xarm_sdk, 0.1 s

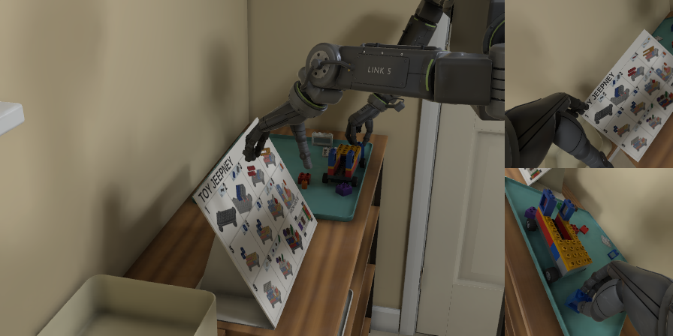R 266 -520 831, 0 0 -100, 98 22 0, 11, tips 12 27 104, 20 49 106, 5 51 105, -8 34 52, -17 33 47. L 483 258 1119, 0 0 -100, -91 42 0, 81, tips 13 10 103, 18 -89 104, 3 -90 105, -11 -90 102, -24 -88 86. Base. Camera 465 1296 1570, 6 -91 -41, -100 -6 -1
right.set_servo_cartesian([266.0, -519.5, 831.3, -179.9, -0.1, 102.8])
right.set_gripper_position(113)
right.move_thumb(12.0, 26.7, 104.3)
right.move_index(20.3, 49.0, 106.2)
right.move_middle(4.8, 50.9, 105.0)
right.move_ring(-8.3, 33.5, 52.3)
right.move_little(-17.5, 33.3, 46.9)
left.set_servo_cartesian([483.0, 257.6, 1118.6, 179.9, 0.0, -115.1])
left.set_gripper_position(850)
left.move_thumb(12.7, 10.4, 103.3)
left.move_index(17.7, -89.0, 104.2)
left.move_middle(3.3, -89.6, 105.2)
left.move_ring(-10.5, -90.1, 102.1)
left.move_little(-23.6, -87.9, 85.7)
base.move(0.0, 0.0, 0.0)

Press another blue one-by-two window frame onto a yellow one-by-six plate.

right.set_servo_cartesian([267.4, -516.7, 871.6, -179.8, -0.2, 101.3])
right.set_gripper_position(0)
right.move_thumb(14.3, 44.2, 98.4)
right.move_index(18.3, 38.8, 102.8)
right.move_middle(4.5, 43.8, 102.1)
right.move_ring(-8.4, 33.6, 50.7)
right.move_little(-17.5, 33.3, 45.0)
left.set_servo_cartesian([482.9, 257.6, 1118.7, 180.0, 0.1, -115.1])
base.move(0.0, 0.1, 0.0)
